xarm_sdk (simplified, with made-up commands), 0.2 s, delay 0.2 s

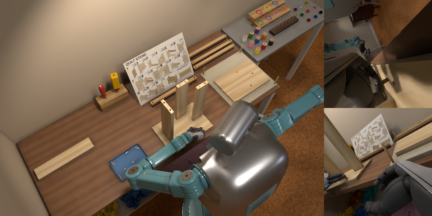R 220 -321 838, 7 96 -26, 100 -7 0, 38, tips 15 20 124, 21 73 125, 4 73 126. L 381 -63 858, 68 -56 -48, 65 75 4, 0, tips 18 -37 106, 19 -54 108, 7 -45 63. Base. Camera -157 521 2397, 43 -28 -86, -57 -82 -2
right.set_servo_cartesian([220.2, -321.5, 837.6, 179.7, -75.0, 86.4])
right.set_gripper_position(338)
right.move_thumb(15.4, 20.0, 124.0)
right.move_index(21.2, 73.4, 125.2)
right.move_middle(4.0, 72.9, 125.7)
left.set_servo_cartesian([380.7, -62.8, 857.8, 175.2, 61.3, 134.8])
left.set_gripper_position(0)
left.move_thumb(18.0, -36.6, 106.3)
left.move_index(18.8, -54.0, 107.9)
left.move_middle(6.8, -44.8, 62.7)
base.move(0.0, 0.0, 0.0)

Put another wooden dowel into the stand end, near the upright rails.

right.set_servo_cartesian([220.2, -321.3, 837.6, 179.7, -75.0, 86.4])
right.set_gripper_position(336)
right.move_thumb(14.7, 20.4, 124.0)
right.move_index(21.2, 73.2, 125.2)
right.move_middle(4.1, 72.0, 125.6)
left.set_servo_cartesian([380.3, -62.6, 855.8, 175.2, 61.2, 134.9])
left.move_thumb(18.4, -41.7, 104.4)
left.move_index(19.8, -48.1, 103.9)
left.move_middle(6.7, -44.8, 62.6)
base.move(0.0, 0.1, 0.0)
